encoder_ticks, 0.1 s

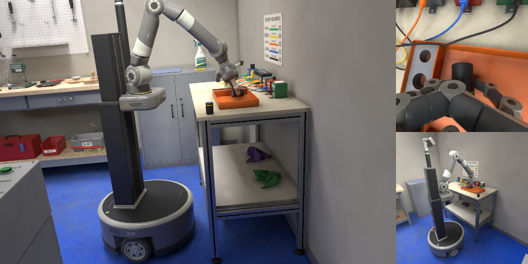R joints 24 19 32 119 12 31 54, 591 131 909, 30 34 -89, 33 -91 -24, 36, tips 0 -27 166, 30 -49 56, 0 32 179, -30 -50 52. Torso joints 661. Base. Camera 694 -1805 1274, -17 94 -30, 99 15 -8
2320,2261,2415,3403,2183,2397,2663,36,0,-27,166,30,-49,56,0,32,179,-30,-50,52,661,0,0,2048

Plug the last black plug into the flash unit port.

2289,2245,2390,3409,2132,2386,2676,20,0,-18,162,30,-10,27,0,14,174,-30,-7,24,661,0,0,2048
